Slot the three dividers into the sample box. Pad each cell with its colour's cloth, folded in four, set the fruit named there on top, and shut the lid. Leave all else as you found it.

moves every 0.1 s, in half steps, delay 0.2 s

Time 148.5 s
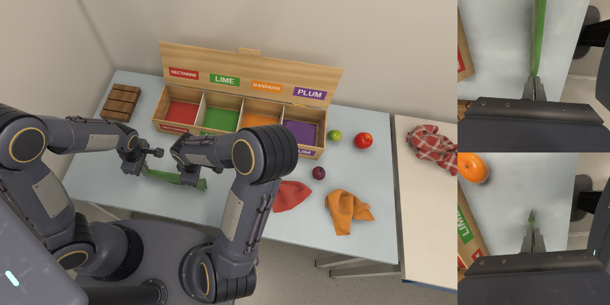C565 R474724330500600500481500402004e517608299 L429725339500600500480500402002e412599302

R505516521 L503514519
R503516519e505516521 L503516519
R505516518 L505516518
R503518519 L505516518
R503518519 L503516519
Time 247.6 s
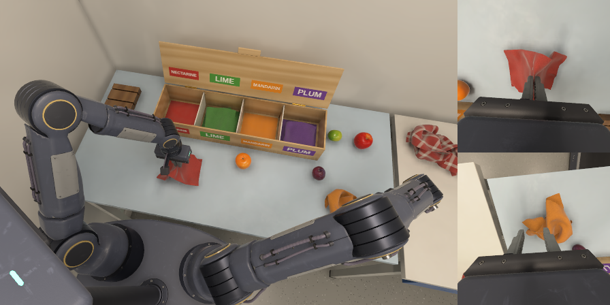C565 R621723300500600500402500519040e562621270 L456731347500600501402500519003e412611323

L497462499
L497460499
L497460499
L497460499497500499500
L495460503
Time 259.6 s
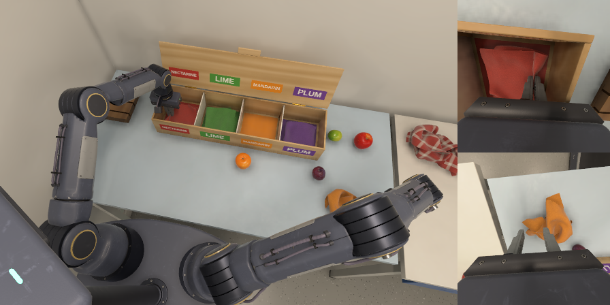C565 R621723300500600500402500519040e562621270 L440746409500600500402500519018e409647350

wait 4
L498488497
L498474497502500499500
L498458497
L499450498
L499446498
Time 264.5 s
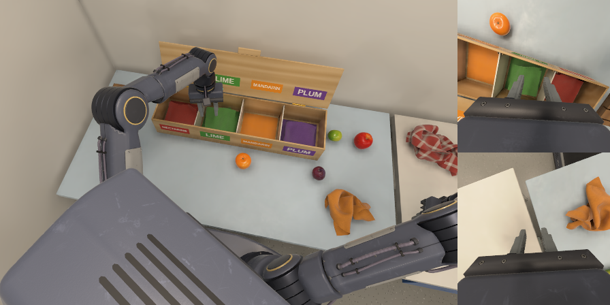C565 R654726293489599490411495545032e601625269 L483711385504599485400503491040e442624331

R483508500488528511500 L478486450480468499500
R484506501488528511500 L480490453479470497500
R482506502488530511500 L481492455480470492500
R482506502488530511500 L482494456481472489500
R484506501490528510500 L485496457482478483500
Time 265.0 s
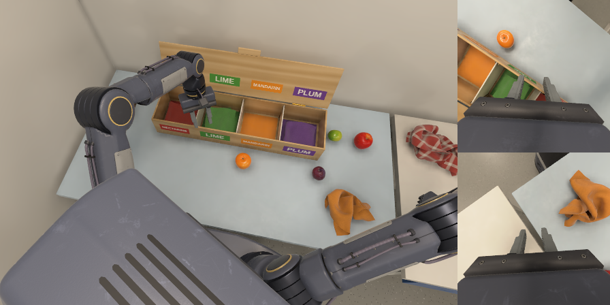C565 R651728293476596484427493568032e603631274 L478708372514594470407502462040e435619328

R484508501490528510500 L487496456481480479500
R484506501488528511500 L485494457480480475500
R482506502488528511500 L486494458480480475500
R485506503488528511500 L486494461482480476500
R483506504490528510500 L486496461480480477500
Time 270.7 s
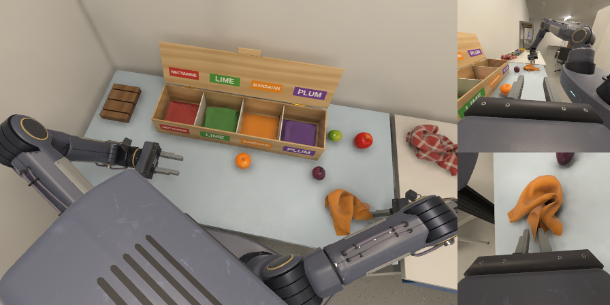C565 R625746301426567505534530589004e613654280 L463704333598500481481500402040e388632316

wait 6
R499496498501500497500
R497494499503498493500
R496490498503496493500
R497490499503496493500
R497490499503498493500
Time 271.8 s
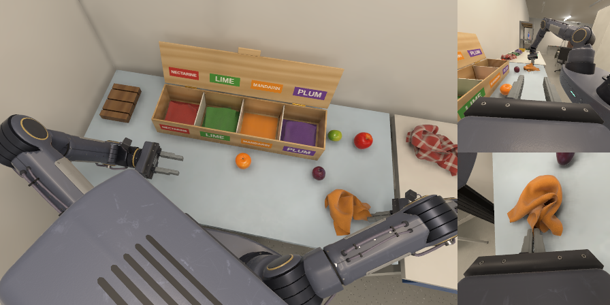C565 R625745301427568506534529589002e612652280 L463704333598500481481500402040e388632316

R497488499504496492500
R496486498505496489500
R494484499505496489500
R494482499505496489500
R496482501505494489500
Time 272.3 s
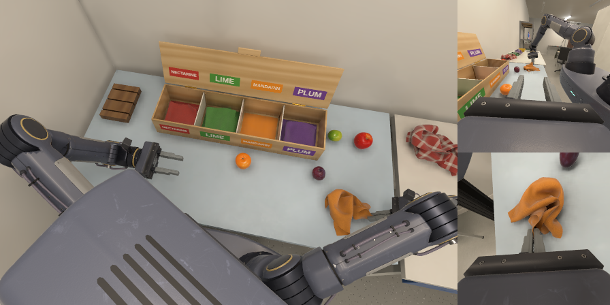C565 R624742301433574506533523592002e609644279 L463704333598500481481500402040e388632316

R496480501507494488500
R493478500505494487500
R493476500505494487500
R494474502507494486500
R494470502507494486500
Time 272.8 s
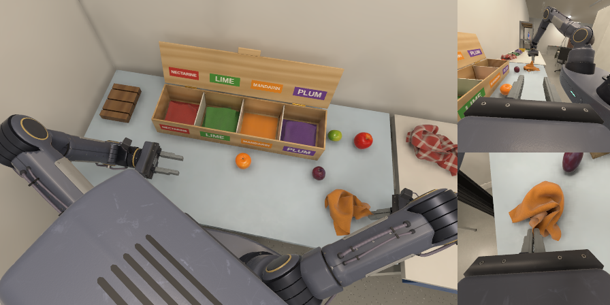C565 R623738301440580506531516594002e605636278 L463704333598500481481500402040e388632316

R493468500506492484500
R493466500508492483500
R491464501508492483500
R491464501506494484500
R491462501505494482500
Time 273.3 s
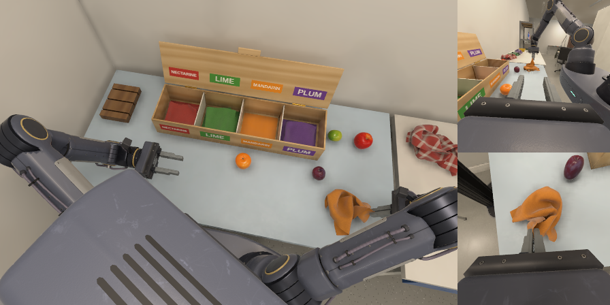C565 R621729302453588508526504597002e597622273 L463704333598500481481500402040e388632316

R491458501502496484500
R490456500498498487500
R490454500497498485500
R490450500497498485500
R490448500497498485500
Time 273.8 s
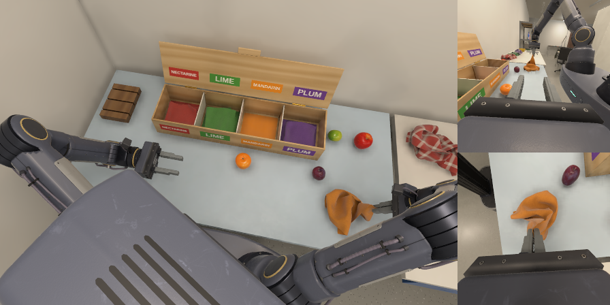C565 R619719303466594508522500598002e587611268 L463704333598500481481500402040e388632316

R490446500497500485500
R490444500497500485500
R488444501495498486500
R488444501495498486500
R488442501497498485500
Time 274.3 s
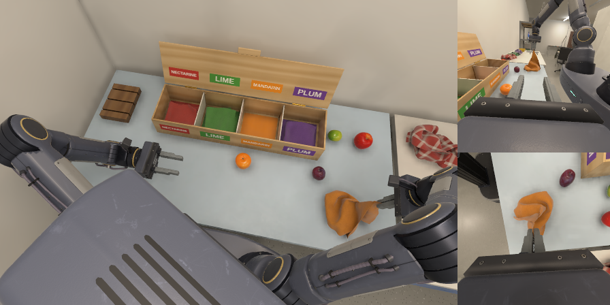C565 R616705303480598505521499598002e577602259 L463704333598500481481500402040e388632316

R487444499497498485500
R486446500497498485500
R484448501497500485500
R484448501497500485500
R482452502498498489500
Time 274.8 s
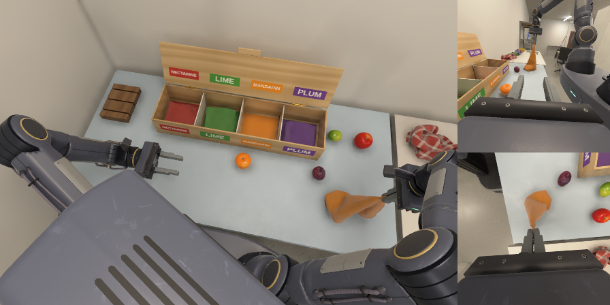C565 R613690303494600502520499598002e569598248 L463704333598500481481500402040e388632317

R481454503497498492500
R476452504499500491500
R475450505499500491500
R472450505498500494500
R468448507498500494500
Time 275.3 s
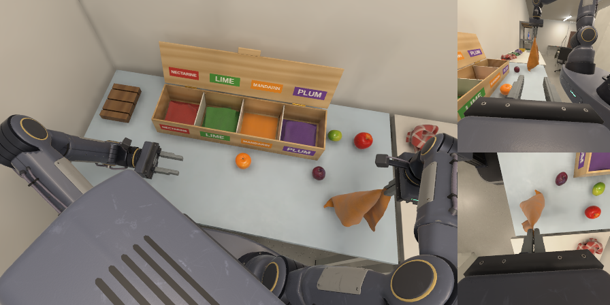C565 R607677305504600500519499598002e566597239 L463704333598500481481500402040e388632317

R467448508498500494500
R465454509498500494500
R463458510500500493500
R463460510500500493500
R462466511498500494500
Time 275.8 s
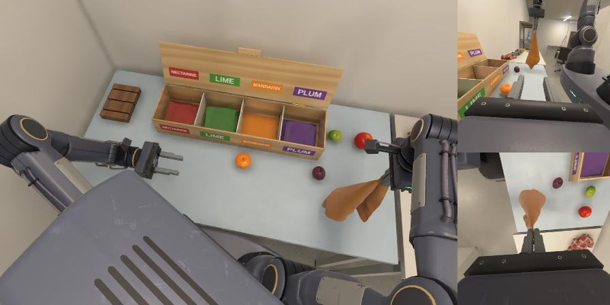C565 R600666307509600498519500598002e565597236 L463704333598500481481500402040e388632317

R461474510497500492500
R461484510498500494500
R459490511499500496500
R461496510
R458500509
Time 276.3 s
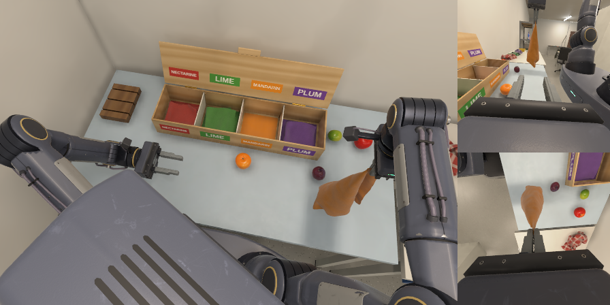C565 R588657311517599497520500598002e566598235 L463704333598500481481500402040e388632317

R458500509
R458500509
R459500511
R456500510
R455498511
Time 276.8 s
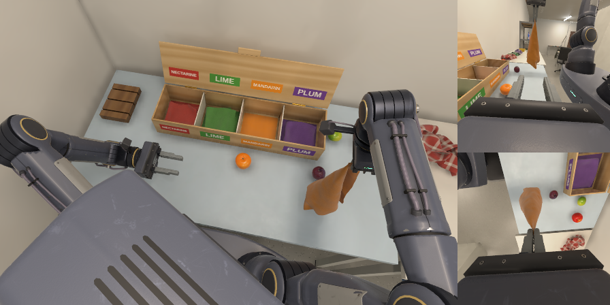C565 R577657314517598497520500598002e566598238 L463704333598500481481500402040e388632317

R455498511
R455500511
R455500511
R452500511
R453500510
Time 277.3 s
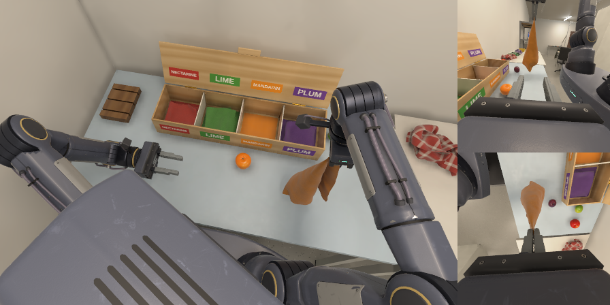C565 R565657318517598497520500598002e567597243 L463704333598500481481500402040e388632317

R453500510
R453500513
R450500512
R450500512
R449500513
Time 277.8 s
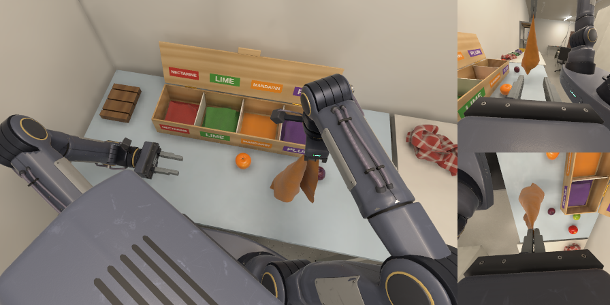C565 R552658321517598497520500598002e566597249 L463704333598500481481500402040e388632316

R449500513
R449500510
R447500511
R449502513
R447502514
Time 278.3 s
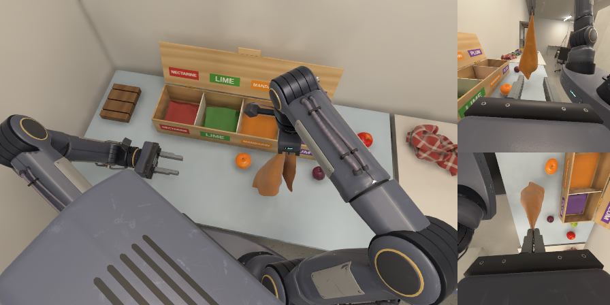C565 R538658325517598497520500598002e563597258 L463704333598500481481500402040e388632316

R446502513
R447502511
R450502512
R452500511
R455500511
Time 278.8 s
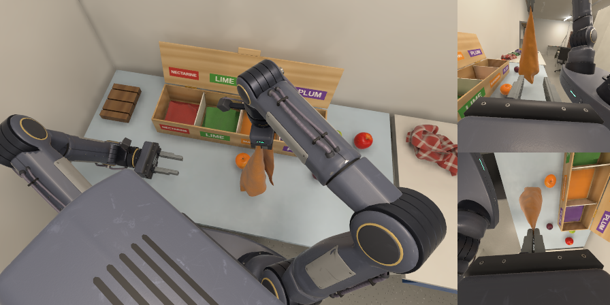C565 R524659329517598497520500598002e558597267 L463704333598500481481500402040e388632316

R458502509
R460502508
R462502509
R462502509
R468502507
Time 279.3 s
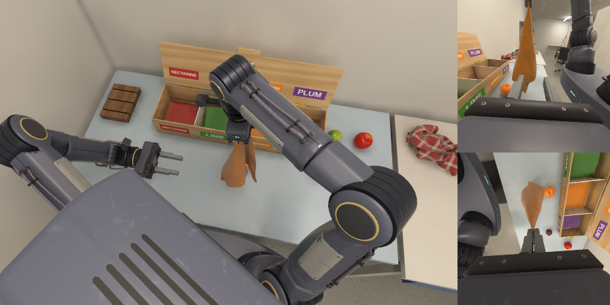C565 R512659332517598497520500598002e551598275 L463704333598500481481500402040e388632316

R482500502
R494498499
hold
hold
hold
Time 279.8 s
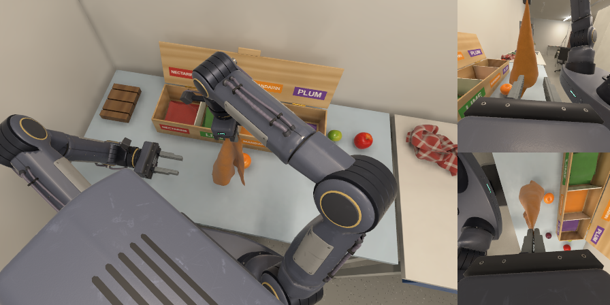C565 R506660334517598497520500598002e548599278 L463704333598500481481500402040e388632316

hold
R503500498
R506500498
hold
hold
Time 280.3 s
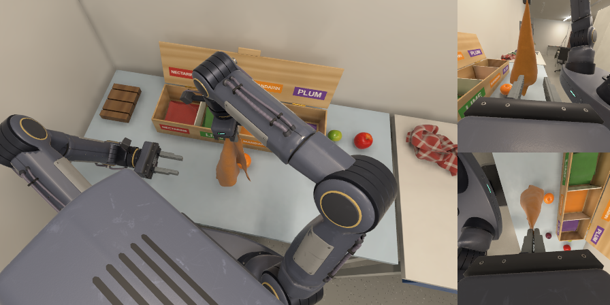C565 R506660334517598497520500598002e549599278 L463704333598500481481500402040e388632316

hold
hold
R490498500
R478500503
R472500505
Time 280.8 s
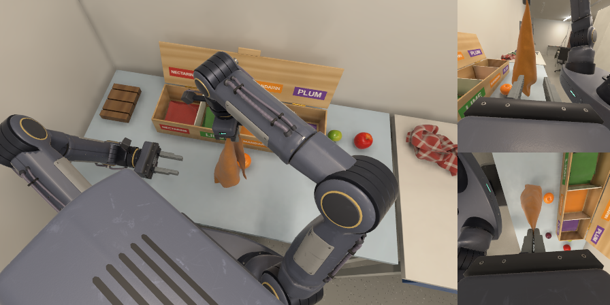C565 R506660334517598497520500598002e548599278 L463704333598500481481500402040e388632316

R476500504
R481500503
R485500503
R490500500
hold
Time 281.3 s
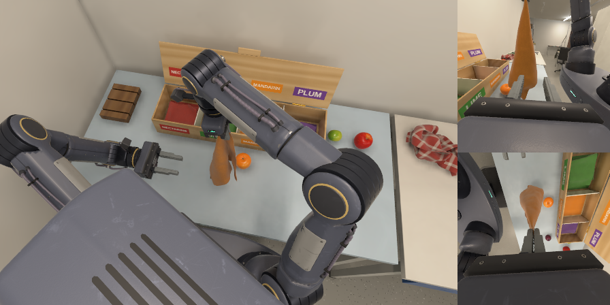C565 R499660336517598497520500598002e544600282 L463704333598500481481500402040e388632316

hold
hold
hold
hold
hold
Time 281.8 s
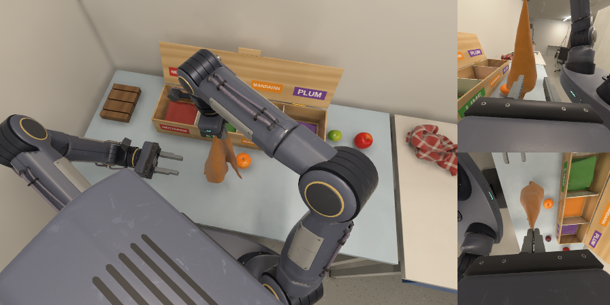C565 R498660336517598497520500598002e543600282 L463704333598500481481500402040e388632316

hold
hold
hold
hold
hold
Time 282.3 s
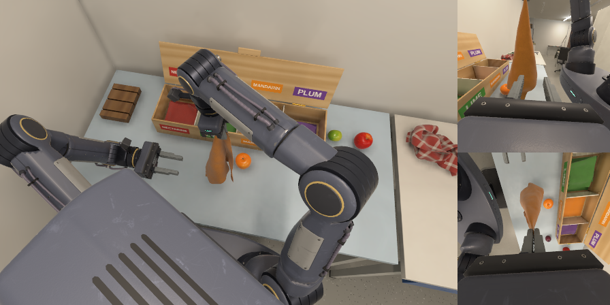C565 R498660336517598497520500598002e543600282 L463704333598500481481500402040e388632316

hold
hold
hold
hold
hold
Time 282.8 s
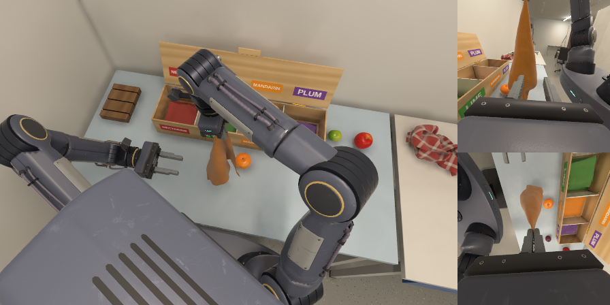C565 R498660336517598497520500598002e543600282 L463704333598500481481500402040e388632316

hold
hold
hold
hold
hold
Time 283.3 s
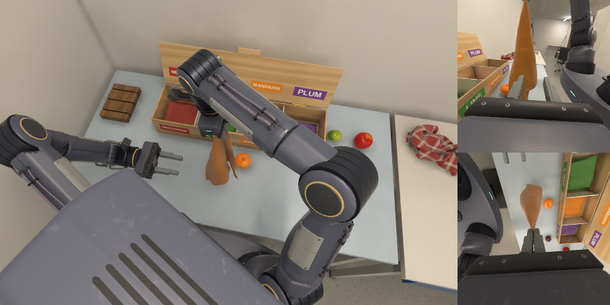C565 R498660336517598497520500598002e543600282 L463704333598500481481500402040e388632316

hold
hold
hold
hold
hold
